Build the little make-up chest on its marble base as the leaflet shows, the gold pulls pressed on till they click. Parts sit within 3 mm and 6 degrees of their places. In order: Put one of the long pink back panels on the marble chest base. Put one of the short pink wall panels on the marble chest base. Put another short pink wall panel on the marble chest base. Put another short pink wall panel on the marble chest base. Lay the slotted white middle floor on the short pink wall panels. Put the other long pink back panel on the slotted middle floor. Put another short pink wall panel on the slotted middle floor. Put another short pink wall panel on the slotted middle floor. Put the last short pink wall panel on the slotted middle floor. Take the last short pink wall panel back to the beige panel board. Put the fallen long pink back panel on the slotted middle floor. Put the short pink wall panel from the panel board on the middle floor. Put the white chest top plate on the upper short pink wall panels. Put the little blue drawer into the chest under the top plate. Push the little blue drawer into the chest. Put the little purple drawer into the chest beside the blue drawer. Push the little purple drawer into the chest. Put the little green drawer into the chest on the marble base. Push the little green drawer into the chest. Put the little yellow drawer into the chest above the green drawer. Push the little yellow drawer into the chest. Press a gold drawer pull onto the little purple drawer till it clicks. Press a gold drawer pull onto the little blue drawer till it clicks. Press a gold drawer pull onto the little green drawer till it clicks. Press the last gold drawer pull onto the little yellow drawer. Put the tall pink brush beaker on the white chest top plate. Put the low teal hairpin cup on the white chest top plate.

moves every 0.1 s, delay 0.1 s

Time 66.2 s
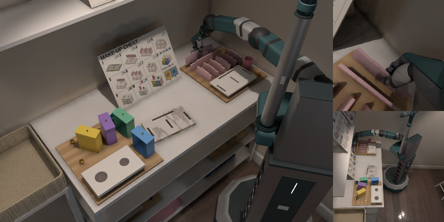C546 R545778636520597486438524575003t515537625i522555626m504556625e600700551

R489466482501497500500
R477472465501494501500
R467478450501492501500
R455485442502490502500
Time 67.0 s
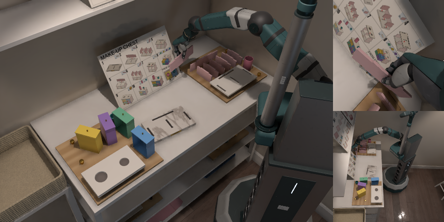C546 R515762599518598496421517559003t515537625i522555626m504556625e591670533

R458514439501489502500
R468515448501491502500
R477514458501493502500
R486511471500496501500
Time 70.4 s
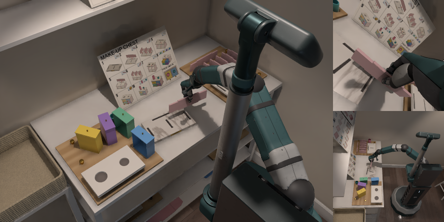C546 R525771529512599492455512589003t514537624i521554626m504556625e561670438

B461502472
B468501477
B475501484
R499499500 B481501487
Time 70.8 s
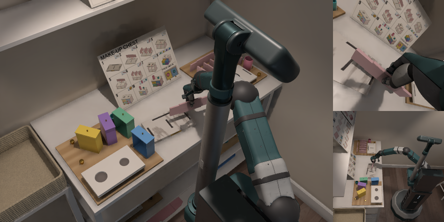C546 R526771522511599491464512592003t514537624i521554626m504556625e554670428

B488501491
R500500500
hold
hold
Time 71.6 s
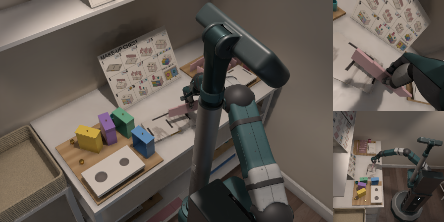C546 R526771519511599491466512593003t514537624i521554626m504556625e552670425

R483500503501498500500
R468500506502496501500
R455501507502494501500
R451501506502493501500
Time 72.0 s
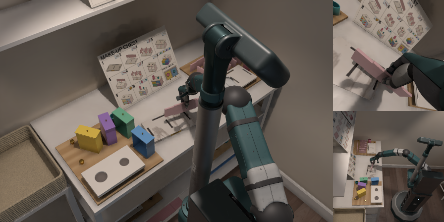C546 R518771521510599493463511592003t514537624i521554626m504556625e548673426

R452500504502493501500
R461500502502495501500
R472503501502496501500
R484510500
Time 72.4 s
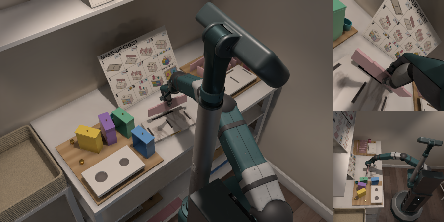C546 R498772523510599496454508588003t514537624i521554626m504556625e540681426

R493515500
R498514500
R500511499
R500505499i499487495m501494497
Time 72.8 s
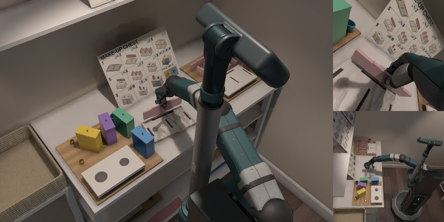C546 R494777524509600497452507587003t514537624i521554626m504556625e538687427

R500501500
hold
hold
R501503500500501501500
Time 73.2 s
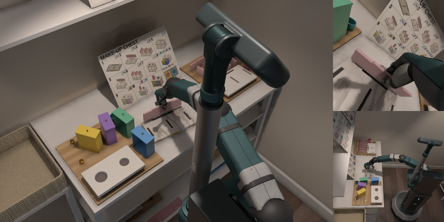C546 R494779524509600497452507587003t514537624i521554626m504556625e538688428

R501507500500502501500
R501508499500502501500
R501507499
R500506500
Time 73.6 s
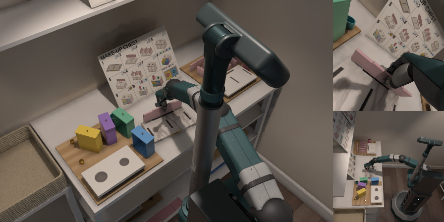C546 R494781524508600497454506588003t514537624i521554626m505556625e538689428

R500505500
R500504500
R500503500
hold
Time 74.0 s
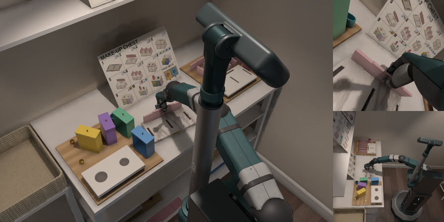C546 R494784524508600497454506589003t514537624i521554626m505556625e537691428

hold
hold
R501501499t501508498i500493498m500497499
Rt499500500i500499500m500499500
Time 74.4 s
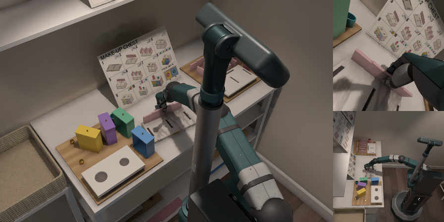C546 R494784524508600497454506589003t514537624i521554626m505556625e537691428

Rt500498500i500502500m500502500
R500501500t500496500i499504500m500504500
Rt500491500i500513499m500510500
Rt501489500i500515499m500511500
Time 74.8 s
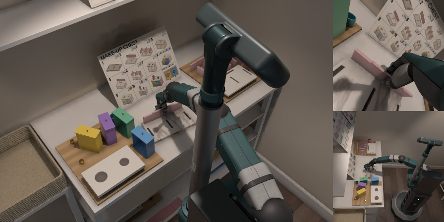C546 R494784523508600497454506589008t514534625i521557626m504558625e537691428

Rt501494500i500509499m500507500
Ri500502499
Ri500498500
hold
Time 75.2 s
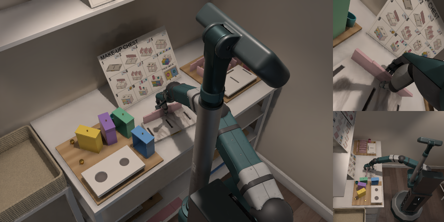C546 R494785524508600497454506589027t515526625i521569625m504568625e537691428

hold
hold
hold
R500493500t500504499i500498500
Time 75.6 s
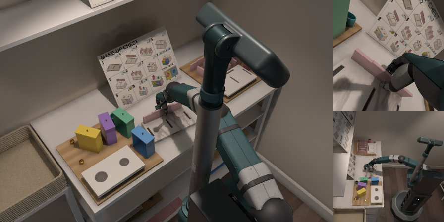C546 R494785524508600497454506589026t515526625i521567625m504568625e537691428

R501484500t500509498i500495499m500498499
R502475500t500503499i500498499m500499500
R504469502500502501500t500506499i500496499m500498500
R514473507500505502500t500496501i500502501
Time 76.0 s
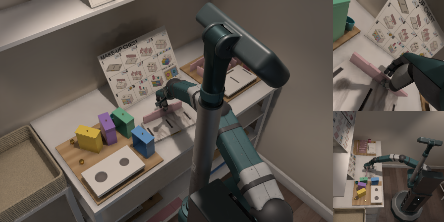C546 R494778524508600497454506589018t515532623i521564625m504567625e538687427

R526482512500509503500t500501500i500499500m499500500
R543489520499516506500t500496501i500502501m500500501
R559491526500521508500
R570492527500524509500m500499500
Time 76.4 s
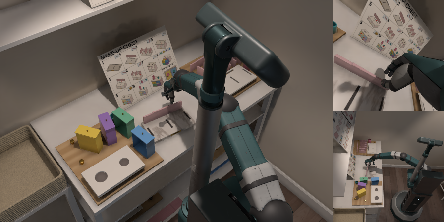C546 R505769529502600496468504595019t515531624i521564625m504566625e544682428

R574492525501525510500
R576492522502525510500
R579492518502525510500
R580492514502525510500
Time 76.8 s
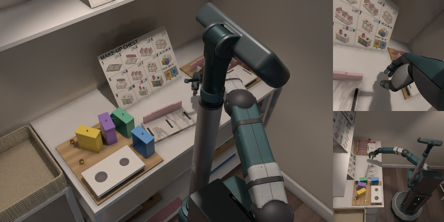C546 R536766540485599500505501600021t515529624i521565626m504565625e558680431

R581492511503525510500
R581492508504524510500
R581492504504524510500
R578492500504523509500
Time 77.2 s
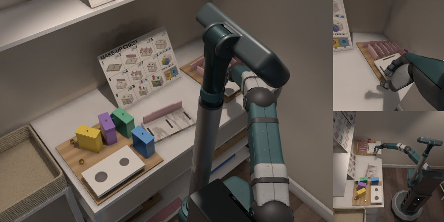C546 R570762546472595512542501591021t515529624i521565626m504565625e573678431

R571494497504521509500
R559495496503517507500
R546496496503513505500
R532497496502509503500
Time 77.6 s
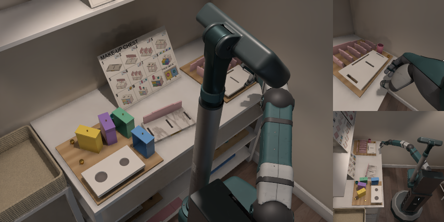C546 R600759546465590527568504573021t515529624i521565626m504565625e585677429

R519498497501505502500
R510499498
hold
hold
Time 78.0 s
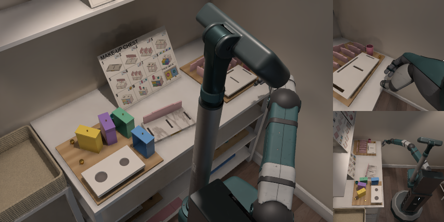C546 R609758545465588532574505567021t515529624i521565626m504565625e589677428

R501499500
B500500501
B504500506
B511500516
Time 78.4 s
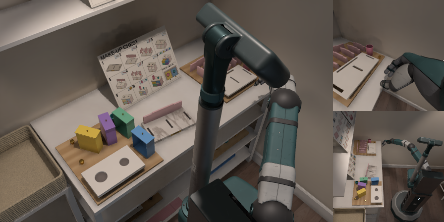C546 R609758546465588532574505567021t515529624i521565626m504565625e589677428

B518500528
R499501501 B525501539
B532501548
B537502556
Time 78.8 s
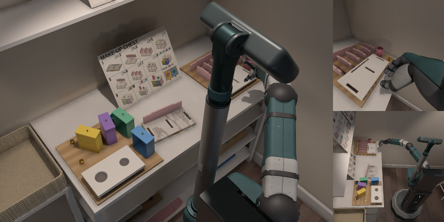C546 R595758555462588529567505574021t515529624i521565626m504565625e588677435

B542502564
R499500500 B545503569
R499500500 B548503574
B549503575
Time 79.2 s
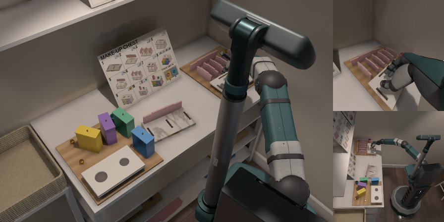C546 R566758570457588520550505586021t515529624i521565626m504565625e584677450

B549503575
B549504576
B546503571
B543503564
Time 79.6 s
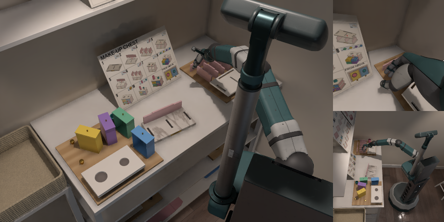C546 R530758580453588509529505596021t515529624i521565626m504565625e575677467

B539503559
B533502551
B526502539
R501499500 B520501529
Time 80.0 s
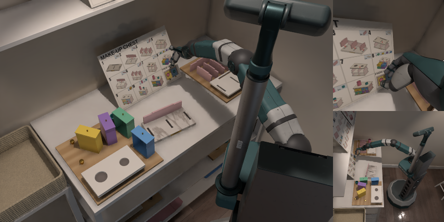C546 R503758582452588501512505599021t515529624i521565626m504565625e565677479

R501499500 B513501519
B506501508
R501499499 B507501494
B516500476
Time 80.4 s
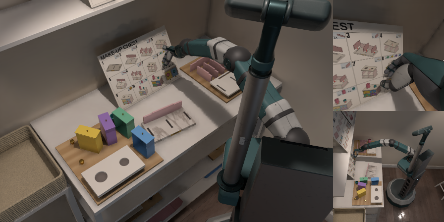C546 R496758583452588499508505600021t515529624i521565626m504565625e562677484

R503501503 B528500457
B537499443
R501500501 B540498436
B539498436
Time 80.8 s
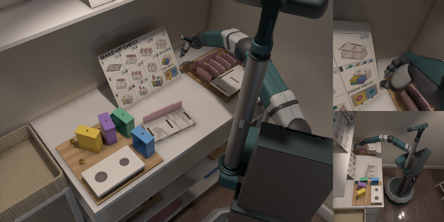C546 R525758607453588505520505598021t515529624i521565626m504565625e574677498

B534498445
B525499459
B513499478
R498498498
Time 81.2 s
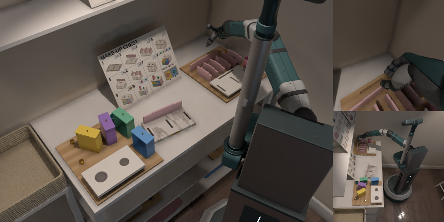C546 R559758628454588512534505594021t515529624i521565626m504565625e594677514

R498499498
hold
hold
hold
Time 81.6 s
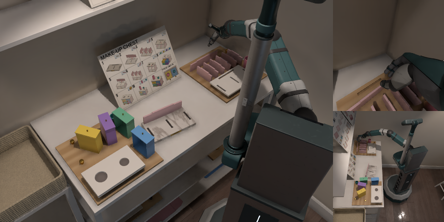C546 R559758628454588512535505594021t515529624i521565626m504565625e595677515

hold
hold
hold
R508503502500502501500
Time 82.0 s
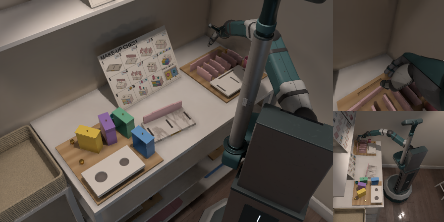C546 R559758628454588512534505594021t515529624i521565626m504565625e595677515

R518507505500505503500
R534514509500510505500
R548520511501515507500
R557524512501517509500
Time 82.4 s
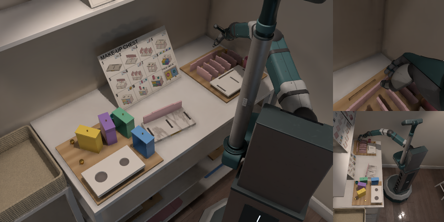C546 R569763631451585518545507589021t515529624i521565626m504565625e598679516

R559523511501518509500
R552520508502515508500
R542516505502512506500
R529511503501508504500
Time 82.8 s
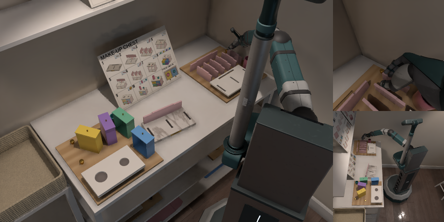C546 R592772636446578532564512576021t515529624i521565626m504565625e608684519

R518506502500504502500
R509502500500502501500
hold
R501500500
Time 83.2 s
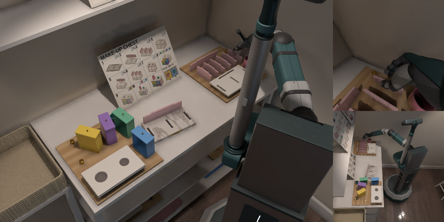C546 R599774637446576536568514572021t515529624i521565626m504565625e611686520

hold
R501501500
R501507500
R500515500
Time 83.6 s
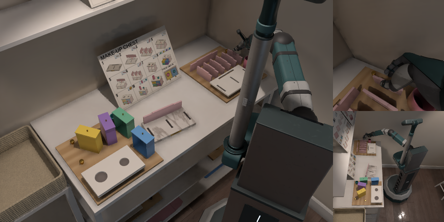C546 R599775637446576536568514572021t515529624i521565626m504565625e611686520

R500521500
R500524499
R500520500
R500514500
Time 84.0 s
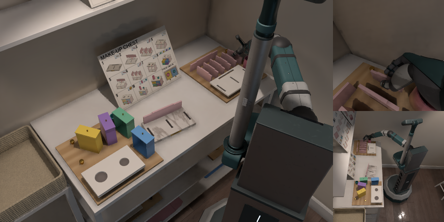C546 R599784637446576536568514572021t515529624i521565626m504565625e611692522

R501507499
hold
hold
hold
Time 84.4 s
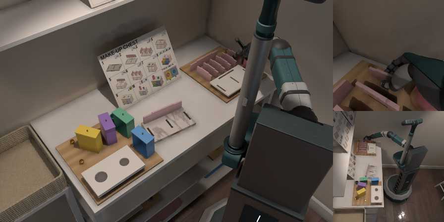C546 R599787637446576536568514572021t515529624i521565626m504565625e611695522

R500500500t500505500i500494500m500495500
hold
Rt500505500i500493500m500495500
Rt500505500i500493500m500495500
Rt500504500i500493500m500495500
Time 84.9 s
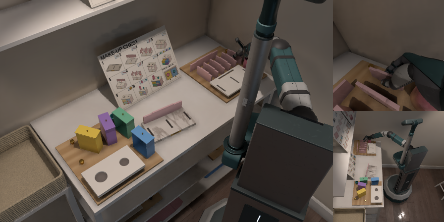C546 R599787637446576536568514572010t515534624i521559626m504560625e611695522

Rt500505500i500493499m500495500
Rt500500499i500498499m500495500
Rt500505498i500495498m500499499
Rt501511496i499492497m500498498
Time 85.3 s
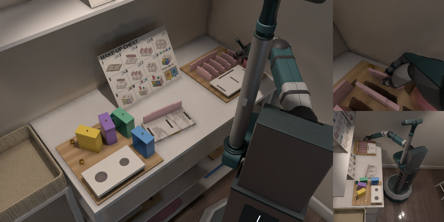C546 R599787637446576536568514572006t515534625i521555626m504555626e611695522

Rt501517494i499489496m500497497
Rt502518494i499488496m501495498
hold
hold
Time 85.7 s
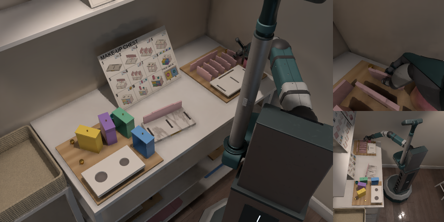C546 R599787637446576536568514572004t515536624i522554626m504556625e611695522

Ri498487495
hold
R499499500
R500493500
R500486500
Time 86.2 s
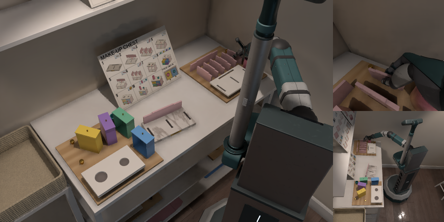C546 R599787637446576536568514572004t515536624i521554626m505555625e611695522

R500475500
R498467499
R489465497500498500500
R476469494500496499500
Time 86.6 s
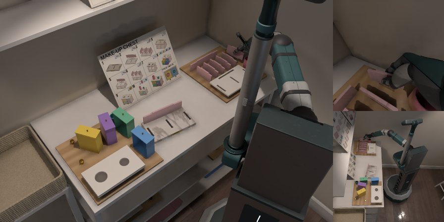C546 R599777637446576536568514572003t515536624i520554626m505555625e611687521

R455477487501492499500
R435485480501489499500
R422492472501487499500
R417496467501486499500
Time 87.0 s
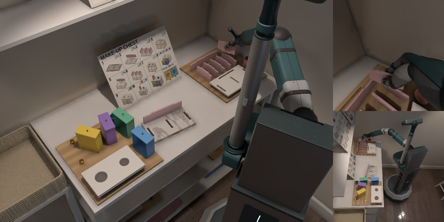C546 R580766631444577531560512579003t515536624i520554626m505555625e604677517

R419498463501486499500
R426498462501486499500
R438498465501488499500
R452497471501491500500
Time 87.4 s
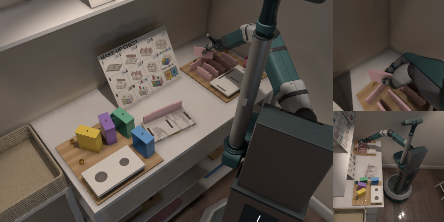C546 R546765616440577520542509590003t515536624i520554626m505555625e590671511

R468498480500494500500
R480498487500496500500
R490499493
hold
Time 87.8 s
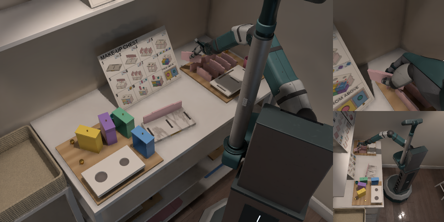C546 R532764606439578515533508594003t515536624i520554626m505555625e584668507

hold
hold
R507497505500501500500
R516494511500503500500
